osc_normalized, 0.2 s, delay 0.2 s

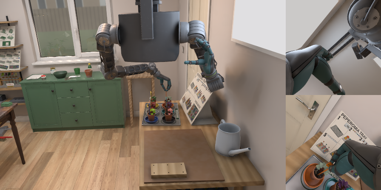R -402 68 1066, 9 11 -99, -17 98 10, 0, tips 15 37 124, 21 53 125, 4 52 125, -12 47 122. L 234 227 1481, 34 -84 42, -1 -45 -89, 96, tips 15 12 123, 21 -106 124, 4 -106 125, -13 -107 122. Base. Camera 1347 162 1688, -92 -15 -36, -14 99 -4

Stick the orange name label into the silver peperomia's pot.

[0.001, -0.001, -0.011, 0.000, 0.000, 0.000, 1.00, 0.000, 0.000, 0.000, 0.000, 0.000, 0.000, 0.000, 0.000, 0.000, 0.000, 0.000, 0.000, 0.000, 0.000, 0.000, 0.000, 0.000, 0.000, -1.00, 0.000, 0.000, 0.000, 0.000, 0.000, 0.000, 0.000, 0.000, 0.000, 0.000, 0.000, 0.000, 0.000, 0.000, 0.000]
